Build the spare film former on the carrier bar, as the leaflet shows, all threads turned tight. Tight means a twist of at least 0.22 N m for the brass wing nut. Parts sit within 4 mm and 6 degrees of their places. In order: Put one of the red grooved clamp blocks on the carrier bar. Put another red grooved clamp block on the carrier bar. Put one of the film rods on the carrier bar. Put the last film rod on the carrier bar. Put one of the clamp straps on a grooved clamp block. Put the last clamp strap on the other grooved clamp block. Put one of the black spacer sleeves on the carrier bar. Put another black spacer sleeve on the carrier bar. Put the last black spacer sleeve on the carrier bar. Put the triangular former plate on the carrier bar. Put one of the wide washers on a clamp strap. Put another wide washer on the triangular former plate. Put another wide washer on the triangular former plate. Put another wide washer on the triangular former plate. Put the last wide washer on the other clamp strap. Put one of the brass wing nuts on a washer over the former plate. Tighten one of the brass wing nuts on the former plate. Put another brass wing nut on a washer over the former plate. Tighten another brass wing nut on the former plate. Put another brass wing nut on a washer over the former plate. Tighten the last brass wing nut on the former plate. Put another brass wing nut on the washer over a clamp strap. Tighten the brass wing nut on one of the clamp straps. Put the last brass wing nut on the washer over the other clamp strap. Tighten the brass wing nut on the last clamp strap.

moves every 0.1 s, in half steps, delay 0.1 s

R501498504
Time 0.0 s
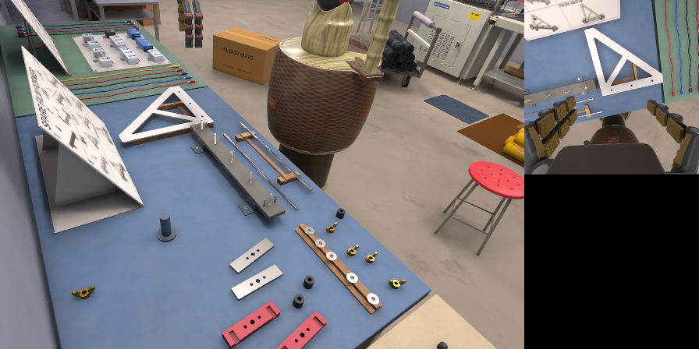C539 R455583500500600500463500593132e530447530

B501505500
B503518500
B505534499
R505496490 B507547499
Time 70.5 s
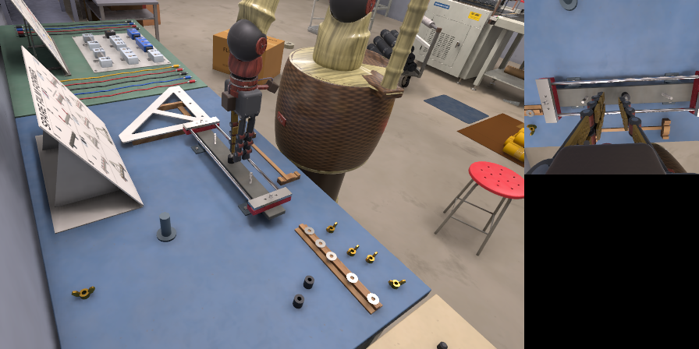C539 R499626424499600500446500584030e534468467

R567498377
R568498379
R568496379
R568496379
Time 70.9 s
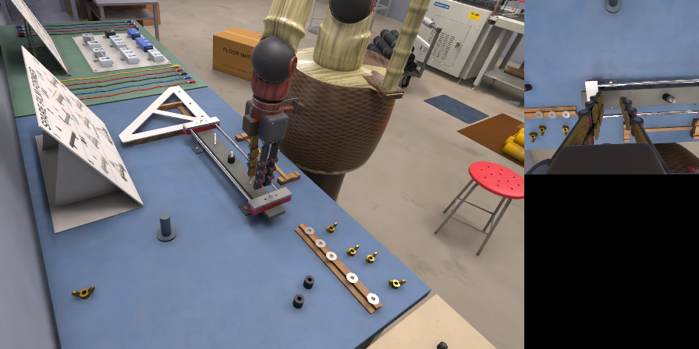C539 R513626399499600501446499584033e542472454

R568498379
R568500379
R568502379
R567514382
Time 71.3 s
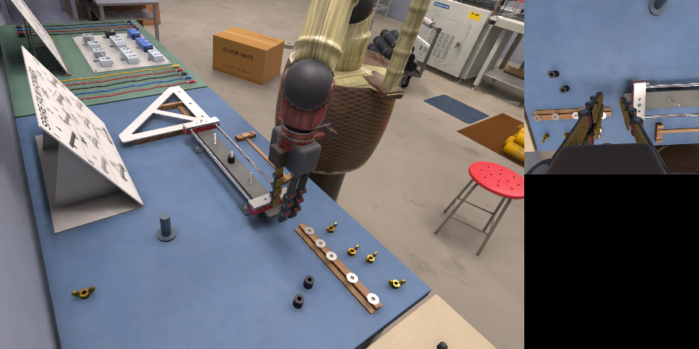C539 R526626375499600501446499584033e549479442

R563528389
R550548411
R535560437
R519556468
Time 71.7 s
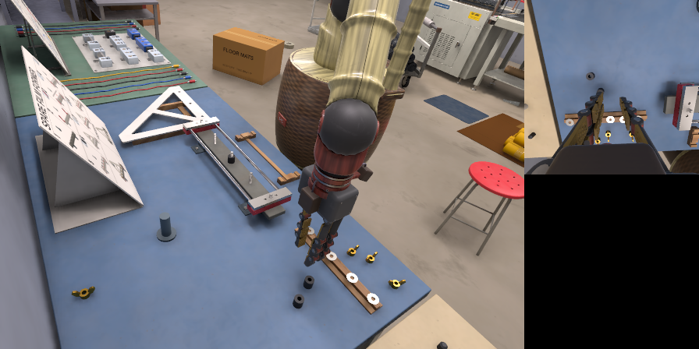C539 R538631352499600501446499584033e555491428

R507538489
R501518502
hold
R501498504
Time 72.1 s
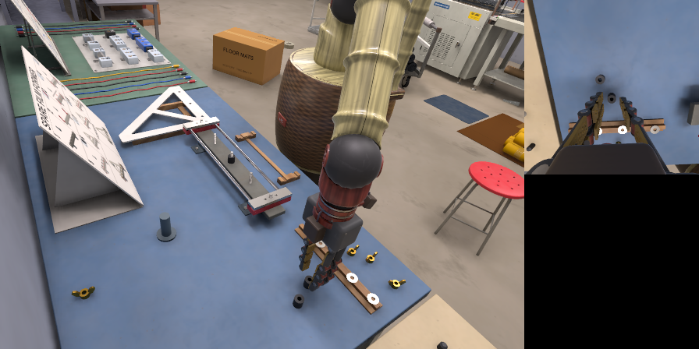C539 R541640347500600500446500584033e556499424

hold
hold
R501508502
R501518502
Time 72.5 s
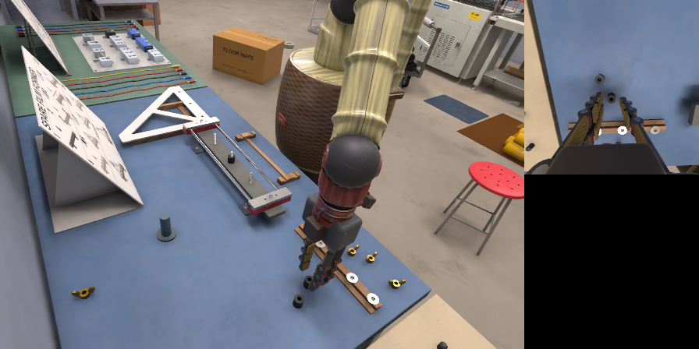C539 R541640347500600500446500584033e556499424

R501526502
R501522502
R501518504
R501510504500500500476
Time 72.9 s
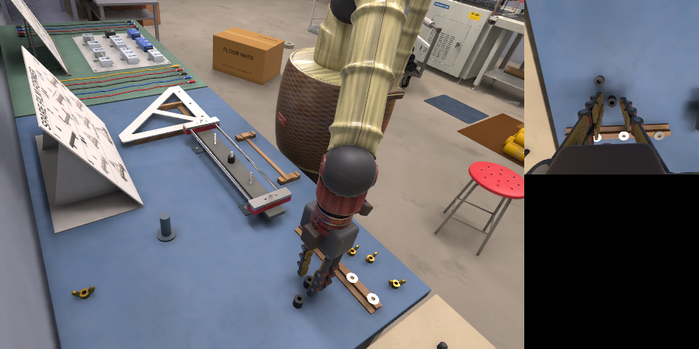C539 R541645347500600500446500584033e555503422

R501502502
hold
hold
hold
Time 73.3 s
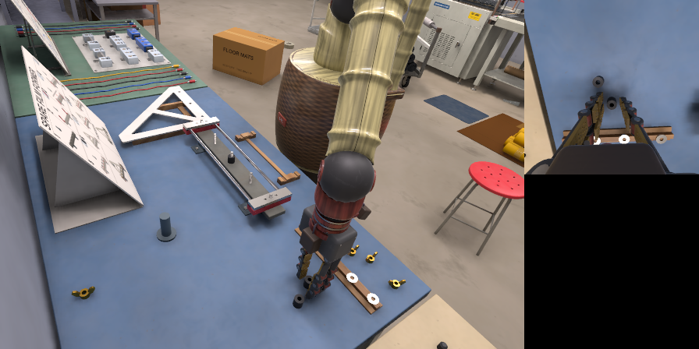C539 R541647347500600500446500584031e555504421

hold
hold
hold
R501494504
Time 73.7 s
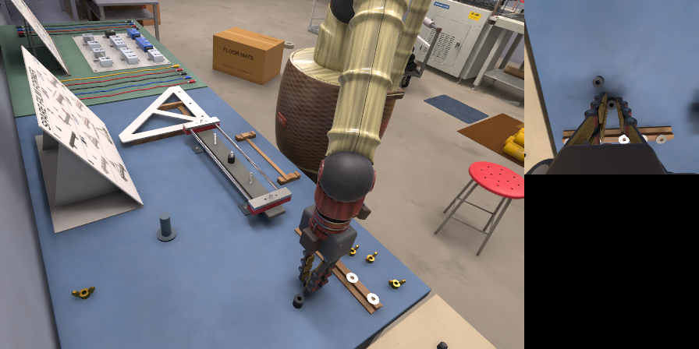C539 R540647347500600500446500584018e555504421

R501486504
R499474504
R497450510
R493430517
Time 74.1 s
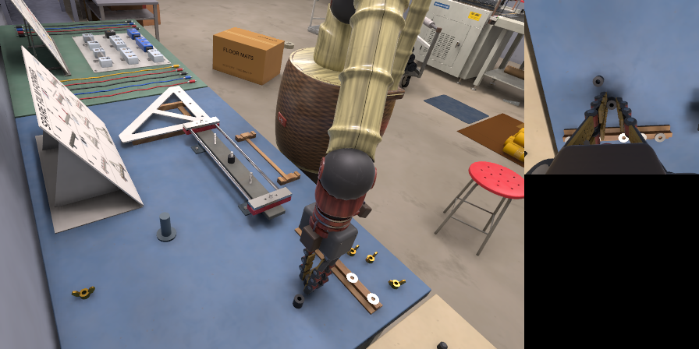C539 R540645347500600500446500584017e555503422

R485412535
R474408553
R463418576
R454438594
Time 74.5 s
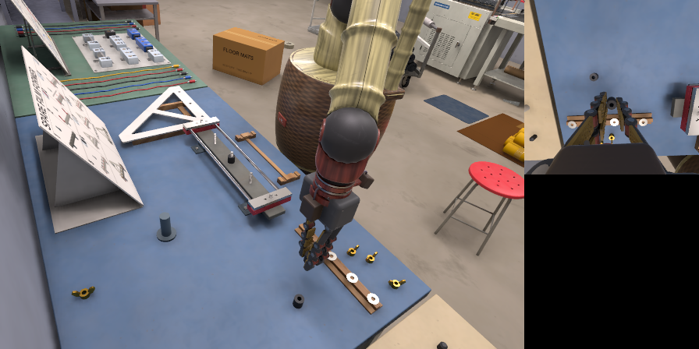C539 R538630353500600499446501584018e554489430

R449462609
R444478615
R443490617
R441496618
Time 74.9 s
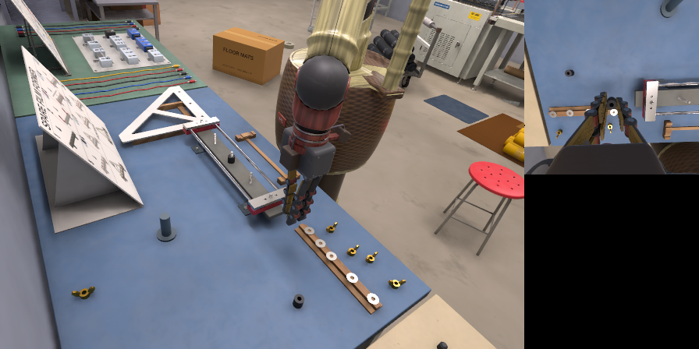C539 R528622373500600499446501584017e550476444

R443500617
R444500615
R449504609
R453508597
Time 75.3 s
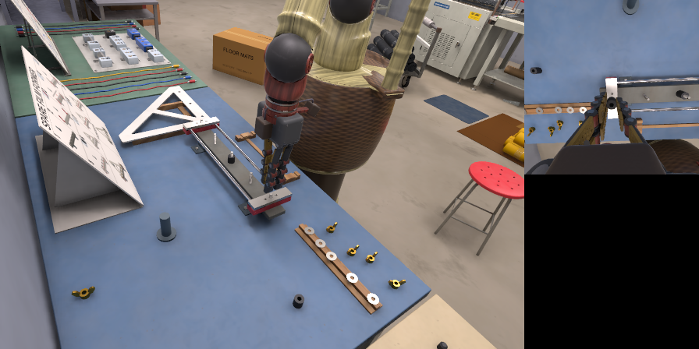C539 R516622396500600499446501584017e544470455

R465514576
R474516553
R486516532
R494512519
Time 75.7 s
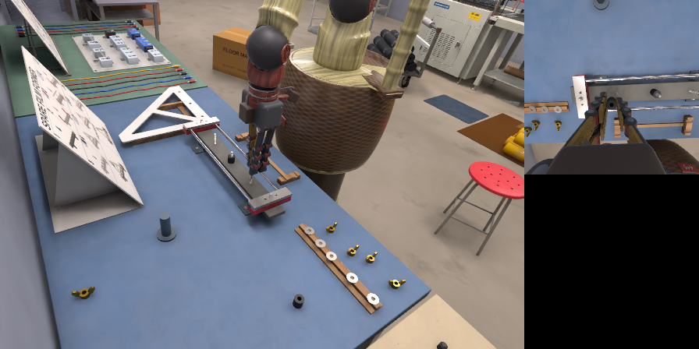C539 R509624412500600500446500584017e540468462

R499504509
hold
hold
R501500502498500501500
R501504502
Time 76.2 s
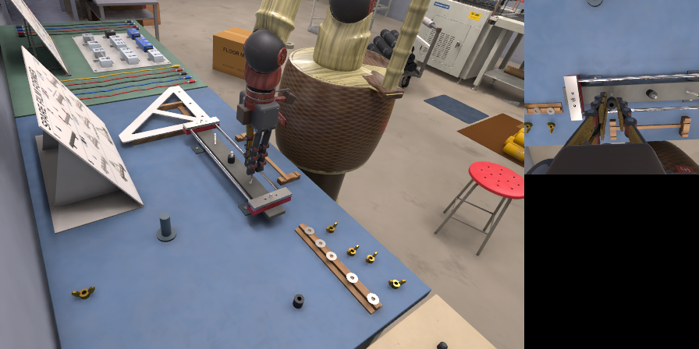C539 R508626414500600500446500584017e538469462

R501508502
R501506502
R501508504
R501510504
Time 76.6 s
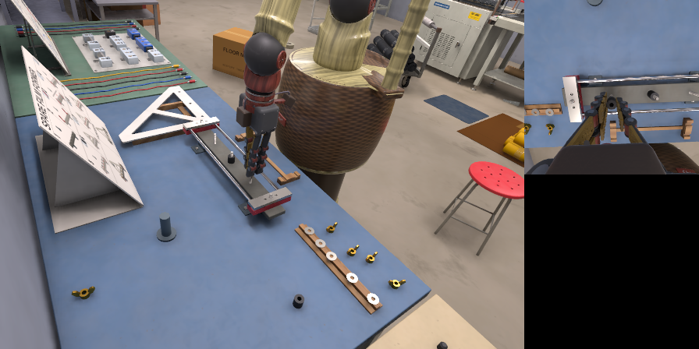C539 R507628414500600500446500584017e538470461

R501508504
hold
hold
hold
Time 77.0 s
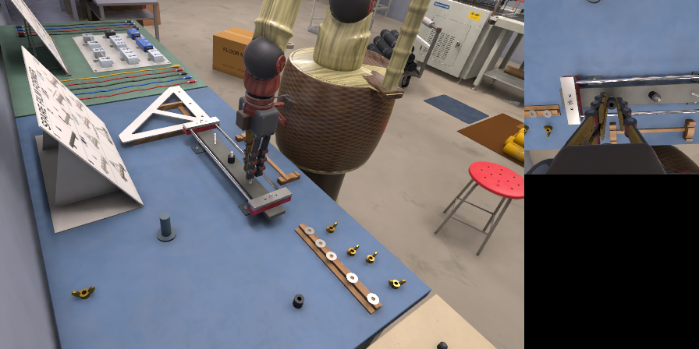C539 R507630414500600500446500584017e537471460

R503508501
R501520502
R501526504
R501524504
R501516502
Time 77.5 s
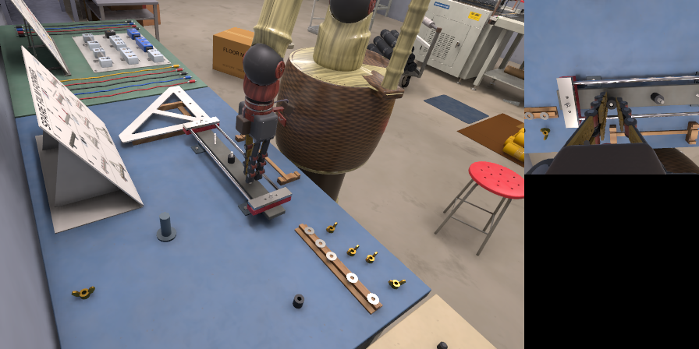C539 R507634414500600500446500584017e536474458

R501510502498498501510
hold
R501498504500500500500
hold
